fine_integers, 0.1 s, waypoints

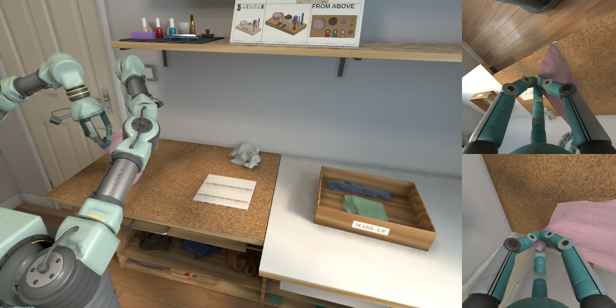R 679 10 300, 39 22 -89, -82 53 -23, 0, tips 0 -6 149, 6 3 148, -8 7 149. L 454 11 300, 0 -28 -96, 0 96 -28, 0, tips 0 7 148, 7 -5 148, -6 -5 149. Base. Camera -164 -583 666, 85 22 -47, 26 -97 1
67945,995,29985,-13361,23154,-77,0,0,-558,14862,570,344,14804,-826,745,14930,45361,1119,30047,-54,31093,-4405,42,0,741,14830,722,-541,14840,-620,-537,14865,0,0,0

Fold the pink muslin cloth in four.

68000,959,30026,-13349,23144,-88,773,0,1003,13994,-1112,-666,13661,1118,-603,13688,45325,1086,30041,5,31030,-4371,590,0,-809,13961,-1021,602,13664,1174,692,13577,-9,-16,5
